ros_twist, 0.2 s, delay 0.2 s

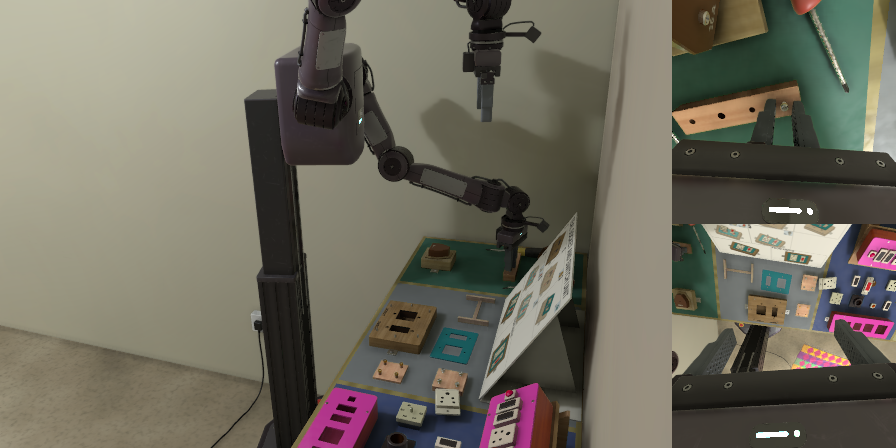R 425 -275 602, 0 0 -100, 0 -100 0, 110. L 552 134 44, -1 0 -100, -51 -86 0, 18. Base. Camera 327 -1517 870, -16 91 -38, 99 15 -6

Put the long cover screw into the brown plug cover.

right_twist: {linear: {x: 0.000, y: 0.000, z: 0.000}, angular: {x: 0.00, y: 0.00, z: 0.00}}
right_gripper: {position: 0.110}
left_twist: {linear: {x: 0.000, y: 0.000, z: 0.000}, angular: {x: 0.00, y: 0.00, z: 0.00}}
left_gripper: {position: 0.000}
cmd_vel: {linear: {x: 0.000, y: 0.000}, angular: {z: 0.00}}
